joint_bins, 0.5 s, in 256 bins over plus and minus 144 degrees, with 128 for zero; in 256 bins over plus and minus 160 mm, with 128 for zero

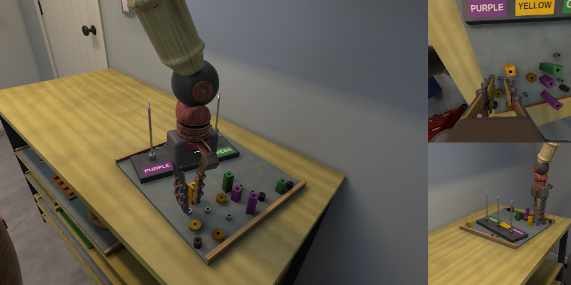R joints 36 24 36 94 1 26 -97, 460 -309 63, 0 1 -100, 87 -50 -1, 23. Torso joints 323. Base. Camera 107 -547 496, 74 40 -54, 51 -85 8

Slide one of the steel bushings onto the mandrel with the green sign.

128 129 129 128 128 126 128 44 128 128 128 128
